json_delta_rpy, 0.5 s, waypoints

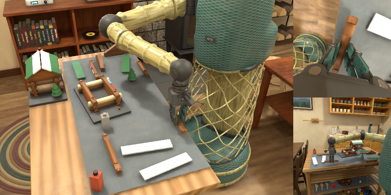R 676 145 63, 1 0 -100, 82 -57 0, 23. Base. Camera 1497 679 851, -62 -53 -57, -65 76 -1

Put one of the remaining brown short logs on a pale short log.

{"arm": {"position": {"x": 11.3, "y": -142.2, "z": 39.5}, "rotation": {"roll": -0.2, "pitch": 0.3, "yaw": -22.3}, "grip": 0.11}, "base": {"forward": 0.1, "left": 0.0, "turn_left": 0.0}}
